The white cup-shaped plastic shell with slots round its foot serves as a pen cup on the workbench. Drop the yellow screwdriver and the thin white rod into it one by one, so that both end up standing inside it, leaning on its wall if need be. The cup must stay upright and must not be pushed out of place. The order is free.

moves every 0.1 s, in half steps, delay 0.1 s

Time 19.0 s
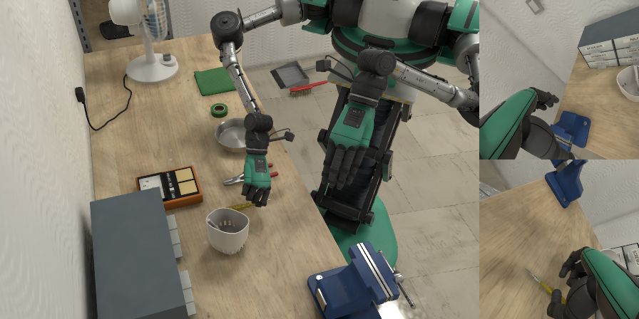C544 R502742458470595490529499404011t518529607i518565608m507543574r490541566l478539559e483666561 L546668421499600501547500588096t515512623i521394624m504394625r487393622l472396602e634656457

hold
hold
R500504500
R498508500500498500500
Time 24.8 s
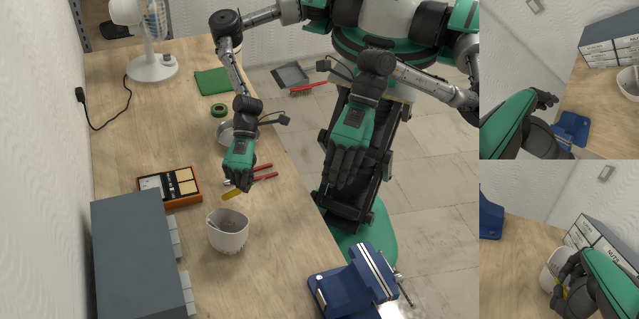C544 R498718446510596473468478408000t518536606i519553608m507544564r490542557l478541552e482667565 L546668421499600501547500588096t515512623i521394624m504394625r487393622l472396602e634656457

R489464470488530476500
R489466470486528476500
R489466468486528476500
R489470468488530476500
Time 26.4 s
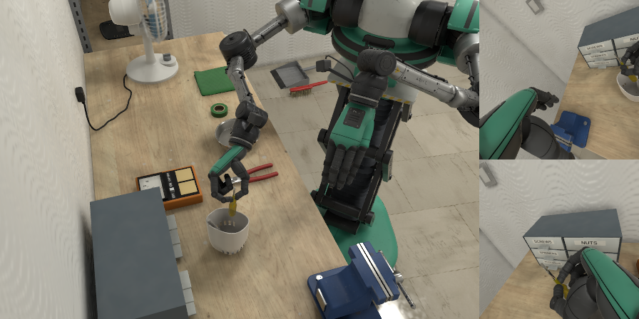C544 R490701420527563427405505469000t518536606i519553608m507544564r490542557l478541552e492676548 L546668421499600501547500588096t515512623i521394624m504394625r487393622l472396602e634656457

hold
hold
R502498500
hold
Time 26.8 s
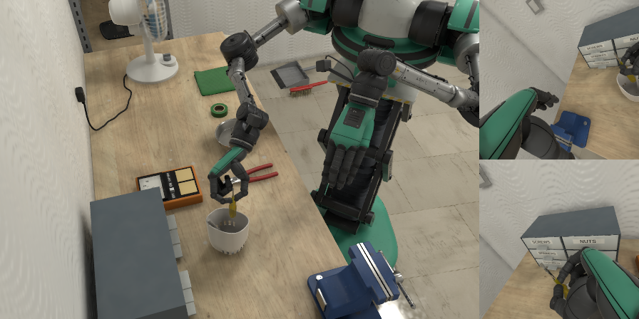C544 R490701420527562427405507471000t518536606i519553608m507544564r490542557l478541552e492676547 L546668421499600501547500588096t515512623i521394624m504394625r487393622l472396602e634656457

hold
R500498500
R500496500
hold
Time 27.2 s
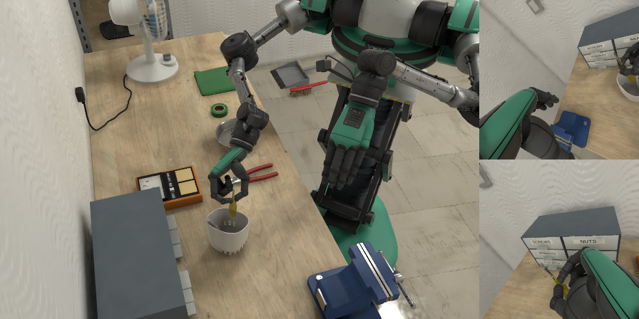C544 R490701420527562427405506471000t518536606i519553608m507544564r490542557l478541552e493676547 L546668421499600501547500588096t515512623i521394624m504394625r487393622l472396602e634656457

R502498500
hold
hold
R504526506
R508554510
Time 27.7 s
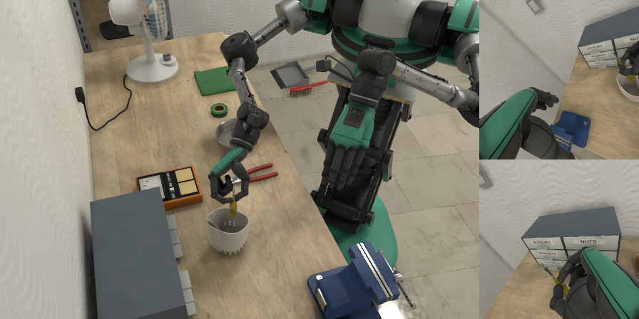C544 R490701420526562426405506471000t518536606i519553608m507544564r490542557l478541552e493677547 L546668421499600501547500588096t515512623i521394624m504394625r487393622l472396602e634656457

R508568512i501495497r499501499
R506566508i501496498e504522510
R504556506
R502540502
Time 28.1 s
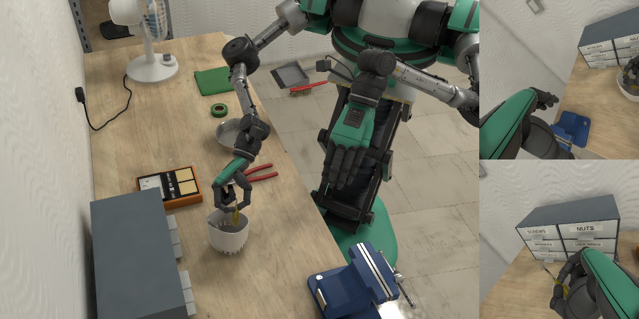C544 R492715422527562427405506471000t518536606i519552608m507544564r490543557l478541551e494682549 L546668421499600501547500588096t515512623i521394624m504394625r487393622l472396602e634656457

R502524500
R500516500
hold
R500502502
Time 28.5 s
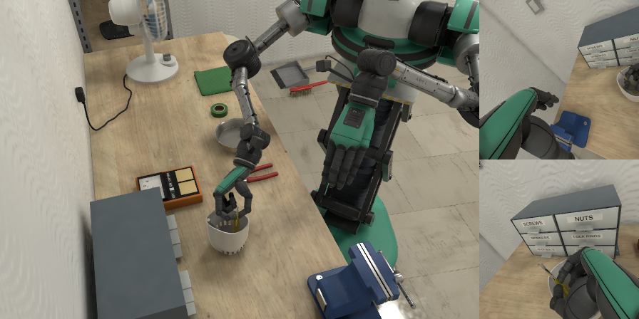C544 R492720422527562427405507471000t518536606i519553608m507544564r489543557l478541551e495684549 L546668421499600501547500588096t515512623i521394624m504394625r487393622l472396602e634656457

hold
hold
Rt500503499i500497498
Rt500501500i500499500
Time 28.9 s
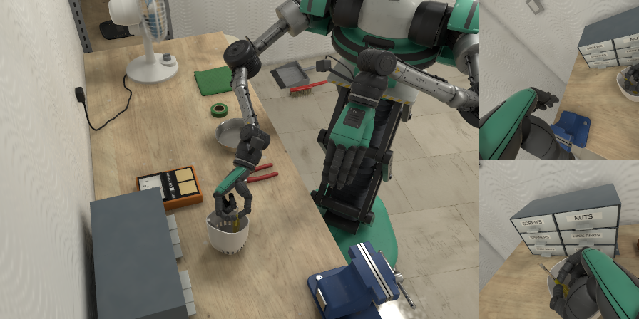C544 R492720422527562427405507471000t518536606i519553608m507544564r489543557l478541551e495684549 L546668421499600501547500588096t515512623i521394624m504394625r487393622l472396602e634656457

Rt500499500i500501500
Rt500499500i500501500
Rt500498499i500502499
Rt500497500i500502500
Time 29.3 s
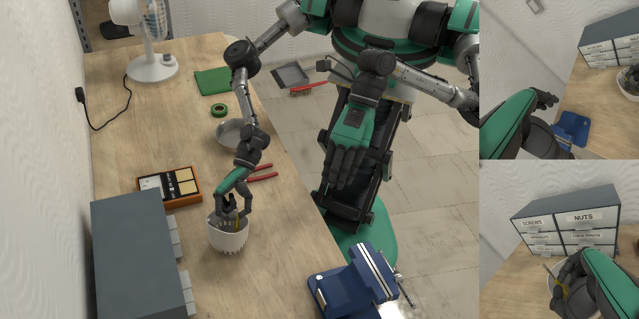C544 R492720422527562427405507471000t518535607i519554608m507544564r489543557l478541551e495684549 L546668421499600501547500588096t515512623i521394624m504394625r487393622l472396602e634656457

Rt500494501i499507500m500500502r500499501l500499501
Rt500493501i499510500m500499506r500498504l500499504
Rt500497500i499508500m500499507r500499503l500499503
Rm499500506r500500502l501498503
